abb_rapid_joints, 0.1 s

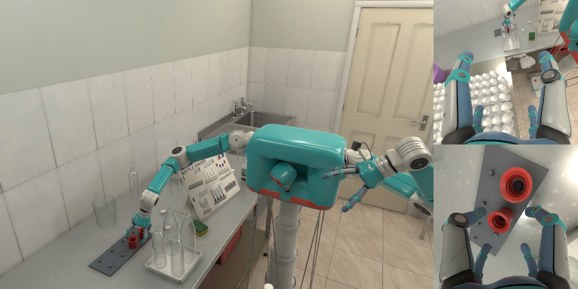R joints 28 68 -42 76 55 -68 -54, 453 -607 81, 14 -31 -94, 37 90 -24, 86, tips 0 -50 123, 49 0 123, 0 49 123, -50 0 123. L joints 73 62 -21 88 -60 96 -92, 456 227 577, 7 -74 -67, -86 -39 34, 126, tips 0 73 123, 73 0 123, 0 -73 123, -73 0 123. Torso joints 609. Base. Camera 1320 257 1041, -82 -42 -39, -46 89 1
T_ROB_R: MoveAbsJ [27.7,67.8,-41.7,75.8,54.8,-68.0,-54.1], vmax, fine, tool0;
T_ROB_R: g_MoveTo 85.6;
T_ROB_R: Set_thumb [0.0,-49.8,123.1];
T_ROB_R: Set_index [49.4,0.0,123.4];
T_ROB_R: Set_middle [0.0,49.2,123.3];
T_ROB_R: Set_ring [-49.8,0.0,123.4];
T_ROB_L: MoveAbsJ [73.3,62.2,-20.9,87.7,-59.7,95.5,-92.4], vmax, fine, tool0;
T_ROB_L: g_MoveTo 126.1;
T_ROB_L: Set_thumb [0.0,72.7,123.1];
T_ROB_L: Set_index [72.8,0.0,123.1];
T_ROB_L: Set_middle [0.0,-72.8,123.1];
T_ROB_L: Set_ring [-72.8,0.0,123.1];
Set_torso [608.8];
Set_base [0.0,0.0,0.0];

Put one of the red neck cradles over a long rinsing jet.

T_ROB_R: MoveAbsJ [27.1,65.3,-42.6,72.8,53.3,-65.6,-54.4], vmax, fine, tool0;
T_ROB_R: g_MoveTo 85.8;
T_ROB_R: Set_thumb [0.0,-50.0,123.1];
T_ROB_R: Set_index [50.2,0.0,123.4];
T_ROB_R: Set_ring [-50.1,0.0,123.4];
